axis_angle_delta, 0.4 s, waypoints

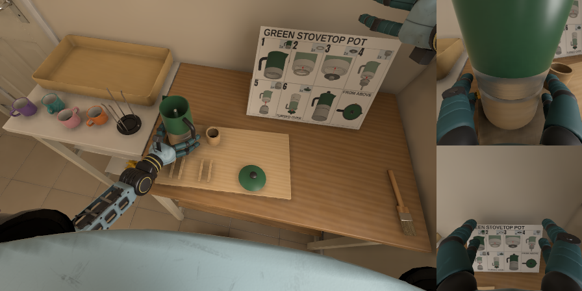R 559 -274 447, 94 0 -34, 0 -100 0, 105, tips 19 -60 131, 19 61 131, -19 60 131, -19 -60 131. L 472 192 47, 91 -32 -26, -33 -94 0, 112, tips 19 66 131, 19 -66 131, -19 -66 131, -19 66 131. Base. Head 8 62. Camera 116 8 674, 46 7 -88, 14 -99 0

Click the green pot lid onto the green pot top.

right position: 0.0 0.0 0.0; rotation: 0.86 0.43 0.28 0.4; gripper: 10.5; thumb: 0.0 0.0 0.0; index: 0.0 0.0 0.0; middle: 0.0 0.0 0.0; ring: 0.0 0.0 0.0
left position: -5.4 2.3 2.0; rotation: 0.84 0.48 0.23 0.2; thumb: 0.0 0.0 0.0; index: 0.0 -0.1 0.0; middle: 0.0 -0.1 0.0; ring: 0.0 0.1 0.0
base: 0.0 0.0 0.0
head: 0.0 -0.4
